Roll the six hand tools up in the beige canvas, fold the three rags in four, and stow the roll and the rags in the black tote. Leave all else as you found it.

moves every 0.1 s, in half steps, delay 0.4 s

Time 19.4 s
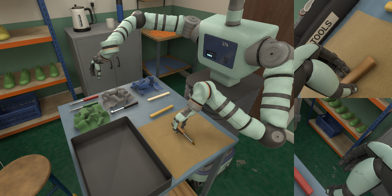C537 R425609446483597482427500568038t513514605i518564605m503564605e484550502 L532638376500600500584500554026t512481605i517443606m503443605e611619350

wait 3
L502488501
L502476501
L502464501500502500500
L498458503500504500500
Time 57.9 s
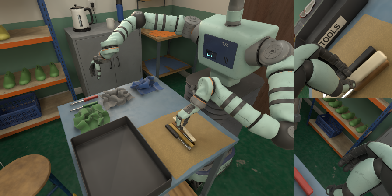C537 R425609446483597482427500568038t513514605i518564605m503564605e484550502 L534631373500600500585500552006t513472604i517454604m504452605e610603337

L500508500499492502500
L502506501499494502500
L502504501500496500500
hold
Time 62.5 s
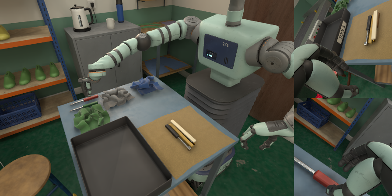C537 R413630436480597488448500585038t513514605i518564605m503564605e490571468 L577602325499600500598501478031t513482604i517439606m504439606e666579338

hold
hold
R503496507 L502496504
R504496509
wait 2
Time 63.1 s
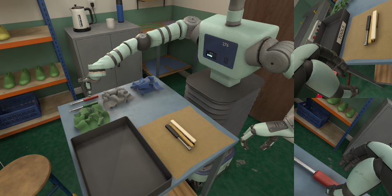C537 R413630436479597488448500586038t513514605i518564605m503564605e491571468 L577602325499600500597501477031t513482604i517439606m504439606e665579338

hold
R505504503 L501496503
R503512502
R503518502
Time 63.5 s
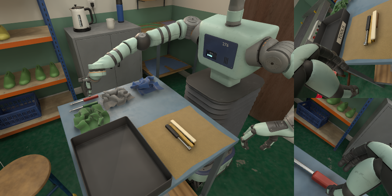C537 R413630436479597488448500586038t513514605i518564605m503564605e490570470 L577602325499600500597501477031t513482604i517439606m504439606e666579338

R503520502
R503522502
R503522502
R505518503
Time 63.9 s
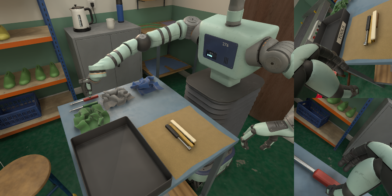C537 R413633436480597488448500586038t513514605i518564605m503564605e491572469 L577602325499600500597501477031t513482604i517439606m504439606e666579338

R508512505
hold
hold
hold
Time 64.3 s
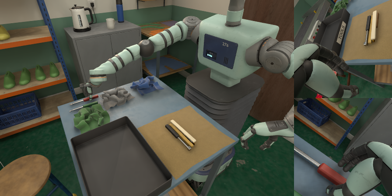C537 R413638436480597487448500585038t513514605i518564605m503564605e495577462 L577602325499600500597501477031t513482604i517439606m504439606e666579338

Rm499501501
Rt500504500i500497500m499499501
Rt500506500i500495500m500497501
Ri500495500m500496501
Rt500505500i500495500m500496500
Rt500504500i500495500m500495500
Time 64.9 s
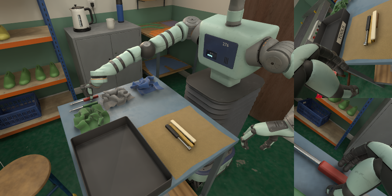C537 R413639436479597488448500585038t513514605i518564605m504564604e496579461 L577602325499600500597501477031t513482604i517439606m504439606e665579338

Rt500504500i500495500m499495500
Rt500504500i500495500
Rt500504500i500495500m500496500
Rt500504500i500495500m500496500
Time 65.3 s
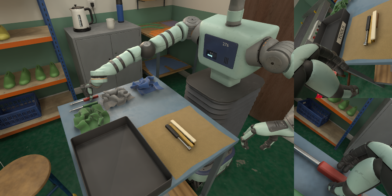C537 R413639436479597488448499585028t513520605i518559605m504562605e496579461 L577602325499600500597501477031t513482604i517439606m504439606e665579338

Rt500505500i500495500m500496501
Rt499500500i500500499m500496501
Ri500500499m500496500
Rm500495500
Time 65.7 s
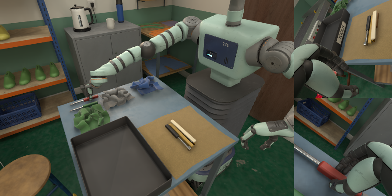C537 R413639436479597488448499585018t513525605i518553605m503558605e496579461 L577602325499600500597501477031t513482604i517439606m504439606e665579338

Rm500495500
Ri500501500
Rt501507499i500498500m500500499
Rt501514496i500494498m500498499
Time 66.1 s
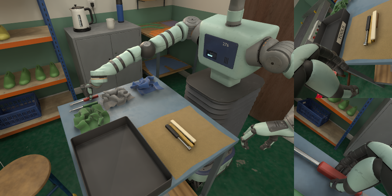C537 R413639436479597488448500586016t512525605i518552605m504554605e496579461 L577602325499600500597501477031t513482604i517439606m504439606e665579338

Rt502520493i499489496m500496498
R505500503t502519493i499488496m500494498
Ri499488496
hold
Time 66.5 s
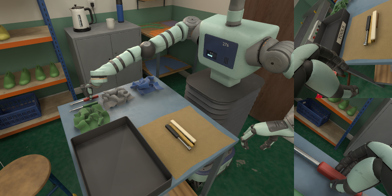C537 R413639436479597488448500585014t512525605i518552605m504551605e496579461 L577602325499600500597501477031t513482604i517439606m504439606e665579338

hold
R503490502e488488519
R506480502e474472538
R510464506e466458550
R514450509t501516494i500489496e473450547
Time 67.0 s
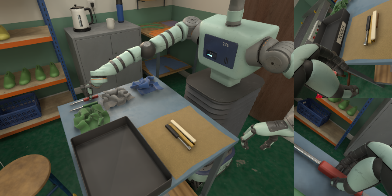C537 R413639436479597488448500585011t513528604i518551605m504552604e496579461 L577602325499600500597501477031t513482604i517439606m504439606e665579338

R519438507500498500500t502518493i500488495e477446544
R526434504e483446539
R533442500498494499500
R545454493498486499500
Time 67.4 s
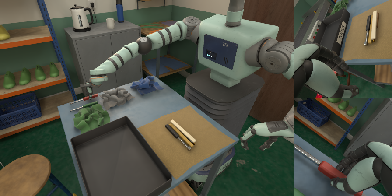C537 R414634436479597488448500585011t513528604i517551605m503552605e489570471 L576602325500600500597501477031t513482604i517439606m504439606e666579338

R557470484501480498500
R569480477501476498500
R573486475498476499500
R574488473498474499500
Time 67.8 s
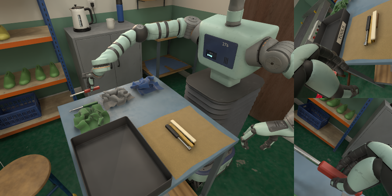C537 R419623436479597487446500584011t512528604i519551605m504552605e486560479 L577602325499600500597501477031t513482604i517439606m504439606e666579338

R574490473501472498500
R571490474501474498500
R572490472501474498500
R572488472498474499500
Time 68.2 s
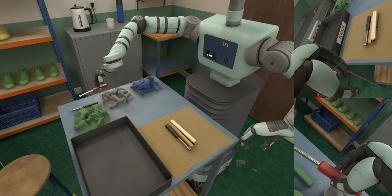C537 R435618430482597483431500572011t512528604i519551605m504552605e485551487 L577602325499600500597501477031t513482604i517439606m504439606e666579338

R574488473498474499500
R573488475501474498500
R571490474501474498500e502498489
R570492471498472499500
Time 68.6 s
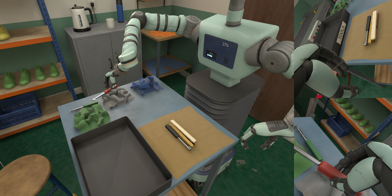C537 R449617425485597481419499559011t512528604i519551605m504552605e485548488 L577602325499600500597501477031t513482604i517439606m504439606e665579338

R570494468498472499500t501512496i499492497m500495498
R567496465500472500500
R563502460500470500500
R561506456499470497500
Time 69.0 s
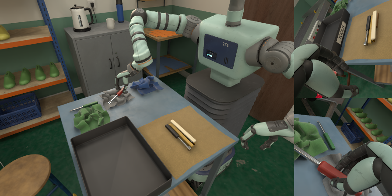C537 R465615418489597479409499542011t512528604i519551605m504552605e486545487 L577602325499600500597501477031t513482604i517439606m504439606e665579338

R559506455499470497500e512500458
R559506455500468500500t501514495e514492459
R559504455500468500500t502516495i499490497
R559506455498470499500t502517494i499489496m500494498
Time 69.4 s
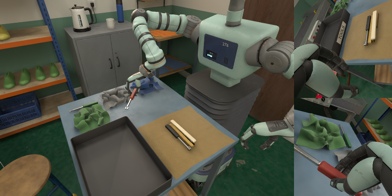C537 R480615410494597477402499520012t512527604i518551605m503552605e487545482 L577602325499600500597501477031t513482604i517439606m504439606e665579338

R558506456498470499500t502518494
R558506456500468500500
R559506455500468500500
R560504453498468499500
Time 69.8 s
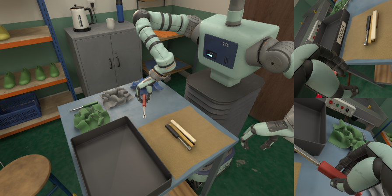C537 R494617399501597477400500496012t512527604i518551605m503552605e490544472 L577602325499600500597501477031t513482604i517439606m504439606e665579338

R559504455498468499500
R558506456498470499500
R552512459498474499500
R544520464498480499500
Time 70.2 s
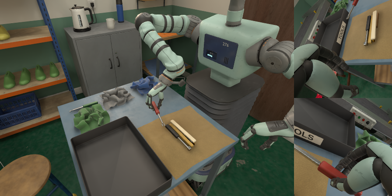C537 R509619387507597478405500470011t512528604i518551605m503551605e494547462 L577602325500600500597501477031t513482604i517439606m504439606e665579338

R530528474498488499500
R517532485
R508526491
R505516496499500502500t501512496i499492497m501495498
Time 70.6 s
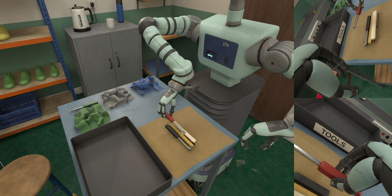C537 R520622378512597479412500452011t512528604i518551605m503551605e497550456 L577602325499600500597501477031t513482604i517439606m504439606e665579338

R503508499
R502500501
hold
hold
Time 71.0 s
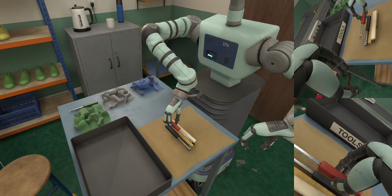C537 R525629373513597480415501447011t512528604i518551605m503551605e500556451 L577602325499600500597501477031t513482604i517439606m504439606e665579338

hold
hold
R499496502
R497496501
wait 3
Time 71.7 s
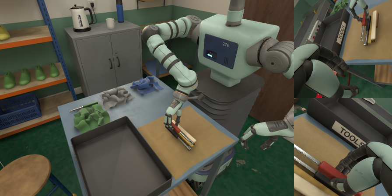C537 R525630372512597480415500447012t512527604i518551605m504551605e501556450 L577602325499600500597501477031t513482604i517439606m504439606e665579338

R500504504
R500510504
R500512504e503502495
R500512504e507498493
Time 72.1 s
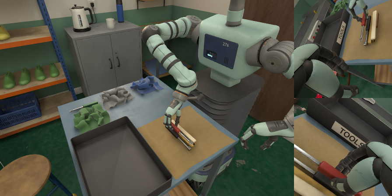C537 R525630372512597480415500447012t512527604i518551605m504551605e501557450 L577602325499600500597501477031t513482604i517439606m504439606e665579338

R501512503500502500500e506504494
R502510504
hold
hold
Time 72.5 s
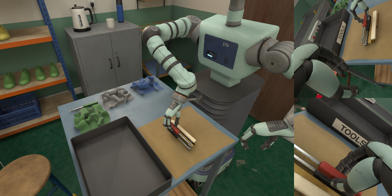C537 R524633373513597479415500447012t512527604i518551605m504551605e502557450 L577602325500600500597501477031t513482604i517439606m504439606e665579338

hold
Rt501506498i500496499m500498499
Rt500499500i500499500m500499500
Ri500501500m500501500
Rt500499500i500502500m500502500
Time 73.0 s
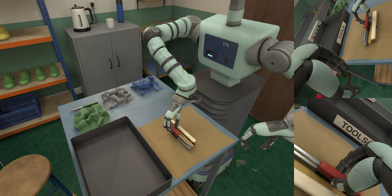C537 R524635373512597480415500448012t512527604i518551605m504551605e502558449 L577602325499600500597501477031t513482604i517439606m504439606e665579338

Rt500499500i500503500m500503500
Rt500498500i500503500m500503500
Rt500496500i500503500m500503500
Rt500497500
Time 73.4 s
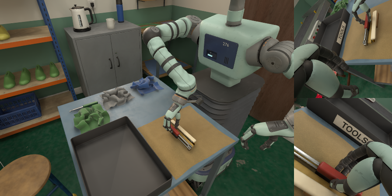C537 R524635373512597480415500448015t512525605i518552605m504552605e502558449 L577602325499600500597501477031t513482604i517439606m504439606e665579338

Ri500502500
Rt501500500m500501500
hold
hold
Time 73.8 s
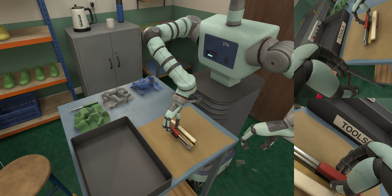C537 R524635373512597479415500448021t512522605i518555605m504556605e502558449 L577602325499600500597501477031t513482604i517439606m504439606e665579338

R501488503t500495500i500505500m500505500
R501476503
R500464504
R497456505500502500500
R484456514500508500500
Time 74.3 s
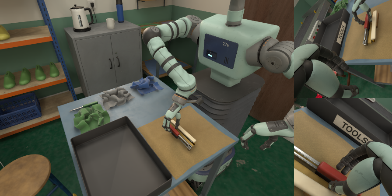C537 R524635373512597480415500448023t513522605i518557605m504557605e502558449 L577602325499600500597501477031t513482604i517439606m504439606e665579338

R471460524498514499500
R454470535498522499500
R443480542500528500500
R439484544500530500500
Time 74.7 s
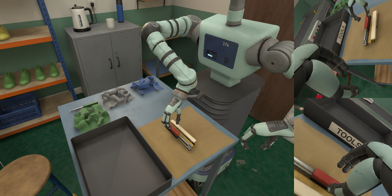C537 R523627373512597479414500449032t512517605i518562605m504562605e501553450 L577602325499600500597501477031t513482604i517439606m504439606e665579338

R438486546499530502500
R438486546499530502500
R438486546500530500500
R438486546500530500500
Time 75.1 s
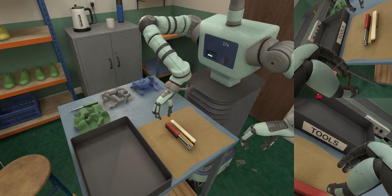C537 R513622381509597477406500465033t512517605i518562605m504562605e498547456 L577602325499600500597501477031t513482604i517439606m504439606e665579338

R439484544498530499500
R439484544497532501500
R439486544499532502500
R439486544500530500500
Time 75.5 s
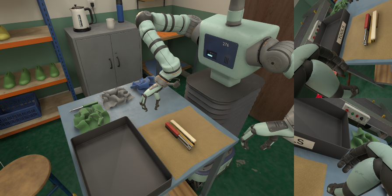C537 R498619390503597474401500488033t512517605i518562605m504562605e493544464 L577602325499600500597501477031t513482604i517439606m504439606e665579338

R439486544500530500500
R437488543499530502500e490504527
R435492539499530502500
R434500534500530500500
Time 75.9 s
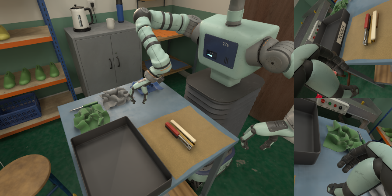C537 R484616400497596473401500512033t512517605i518562605m504562605e490542472 L577602325499600500597501477031t513482604i517439606m504439606e665579338

R431504530500530500500
R431508527500530500500
R429510526500530500500
R430510524501530503500
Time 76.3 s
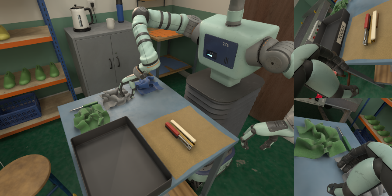C537 R470615408491596474406500534033t512517605i518562605m504562605e488542479 L577602325499600500597501477031t513482604i517439606m504439606e665579338

R430510524501532503500
R429510526499532502500
R431510527499530502500
R431510527500530500500
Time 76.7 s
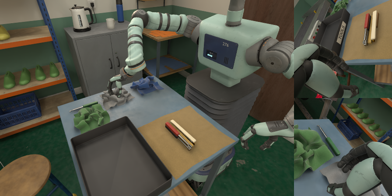C537 R454617414486596477416501555033t512517605i518562605m504562605e487545479 L577602325499600500597501477031t513482604i517439606m504439606e665579338

R430510524500530500500
R434514522501526503500
R443518519501522503500
R461526513499514502500
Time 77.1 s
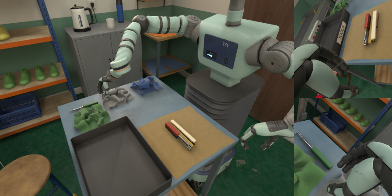C537 R438620419480596481432500573033t512517605i518562605m504562605e487551476 L577602325499600500597501477031t513482604i517439606m504439606e666579338

R477530507499506502500
R487526501
R494518501
R498508503
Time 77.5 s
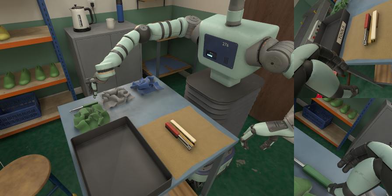C537 R424625423477596486447500585033t512517605i518562605m504562605e490560468 L577602325499600500597501477031t513482604i517439606m504439606e666579338

hold
hold
hold
hold
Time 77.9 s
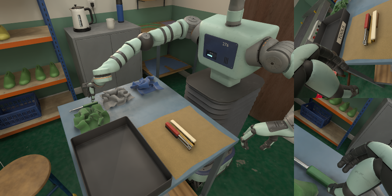C537 R421630423477596486448500586033t512517605i518562605m504562605e494568462 L577602325499600500597501477031t513482604i517439606m504439606e666579338

R504496505
R507496504
hold
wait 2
R502504504
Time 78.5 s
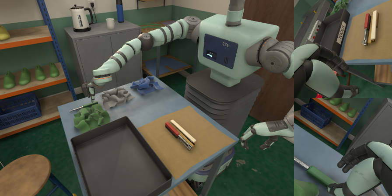C537 R421630423477596486448500586033t512517605i518562605m504562605e494568462 L577602325499600500597501477031t513482604i517439606m504439606e666579338

R502512504
R503518507
R503522507
R502522504
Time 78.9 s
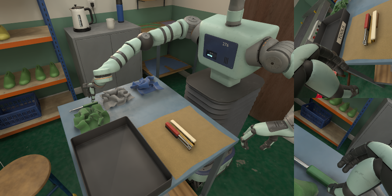C537 R421630423477596486448500586033t512517605i518562605m504562605e493568462 L577602325499600500597501477031t513482604i517439606m504439606e666579338

R502522504
R505518503
R504510505
R503504507
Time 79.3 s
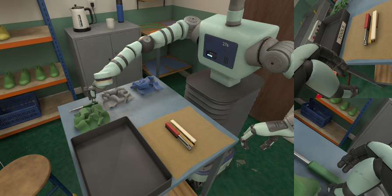C537 R421636424477596486448500586033t512517605i518562605m504562605e496573460 L577602325499600500597501477031t513482604i517439606m504439606e666579338

hold
hold
Rt500504500i500498500m499499501
Rt500507500i500495500m499497501
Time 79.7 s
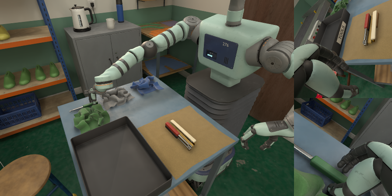C537 R421639424477596486448500586032t512517605i518562605m504561604e499577456 L577602325499600500597501477031t513482604i517439606m504439606e666579338

hold
Rt500505500i500495500m500496501
Rt500504500i500495500m500496500
Rt500504500i500495500m500495500
Rt500505500i500495500
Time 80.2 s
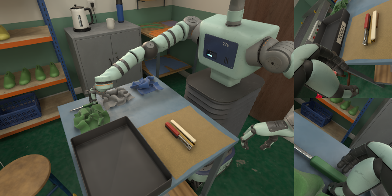C537 R421639424476596486448500585028t512520605i518560605m504560605e499578456 L577602325499600500597501477031t513482604i517439606m504439606e665579338

Rt500505500i500495500m500496500
Rt500500499i500501500m500496501
Rt500499499i500501499
Rm499496500
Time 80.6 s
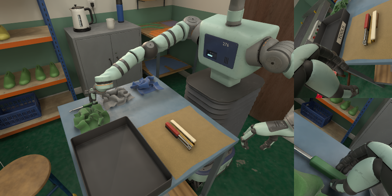C537 R421639424476596486448499585018t513526605i518553605m504558605e499578456 L577602325499600500597501477031t513482604i517439606m504439606e665579338

Rm499495500
Ri500501500
Rt501504499i500499500m501500500
Rt501512496i499494498m500498499
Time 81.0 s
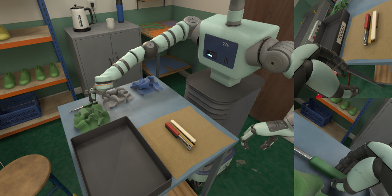C537 R421639424476596486448499586015t513526604i518553606m504554605e499578456 L577602325499600500597501477031t513482604i517439606m504439606e665579338

Rt502519493i499489496m500496498
Rt502519493i499488496m500494498
hold
Rt501517494
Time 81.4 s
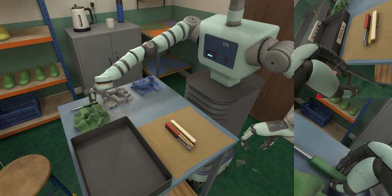C537 R421639424476596486448499585015t513525604i518554605m503552605e499578456 L577602325499600500597501477031t513482604i517439606m504439606e665579338

hold
hold
R505492503
R508480505
R509464508t501514495i500490497
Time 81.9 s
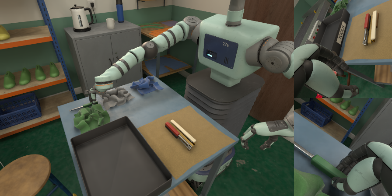C537 R421639424476596486448500585011t513529604i517552605m503552604e499578456 L577602325499600500597501477031t513482604i517439606m504439606e665579338

R512452510t501512496i500491497m500495498
R516440512t501514495i500490497
R520434510500498500500t501512496i500491497
R530442505500492500500t501514495i500490497
